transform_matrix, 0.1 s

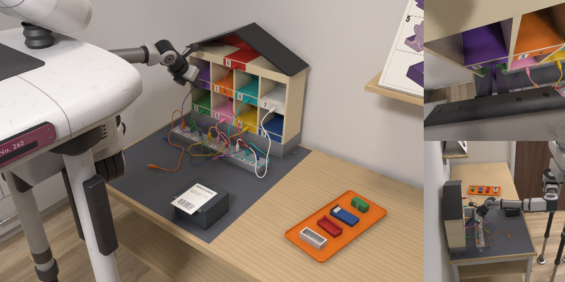R 854 242 194, 67 0 -74, 0 -100 0, 10. Base. Camera -218 -740 865, 64 55 -53, 64 -77 -2
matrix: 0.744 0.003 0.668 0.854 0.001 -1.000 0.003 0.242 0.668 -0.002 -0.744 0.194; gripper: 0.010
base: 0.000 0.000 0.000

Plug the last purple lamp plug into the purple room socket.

matrix: 0.737 0.003 0.676 0.861 0.001 -1.000 0.003 0.241 0.676 -0.001 -0.737 0.194; gripper: 0.000
